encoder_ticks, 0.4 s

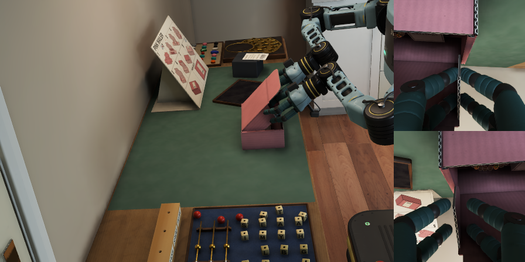R joints 83 27 -96 123 22 -94 10, 510 -36 917, 85 -2 -52, 4 100 4, 18, tips 19 -18 131, 19 16 131, -19 17 131, -19 -17 131. L joints 66 55 -80 136 15 -83 -6, 513 155 916, 86 1 -52, -3 100 -3, 0, tips 18 6 130, 19 -6 131, -19 -7 131, -19 6 130. Torso joints 603. Base. Camera 536 1602 1640, 13 -88 -46, -99 -9 -11
2997,2358,961,3446,2300,977,2160,18,19,-18,131,19,16,131,-19,17,131,-19,-17,131,2798,2677,1143,3592,2224,1108,1981,0,18,6,130,19,-6,131,-19,-7,131,-19,6,130,603,0,0,2048

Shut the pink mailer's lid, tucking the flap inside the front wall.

3027,2352,1034,3528,2417,883,2181,18,19,-17,131,19,17,131,-19,17,131,-19,-18,131,2797,2677,1142,3591,2221,1109,1983,0,18,-22,113,19,33,99,-19,31,101,-19,-28,103,603,0,0,2048
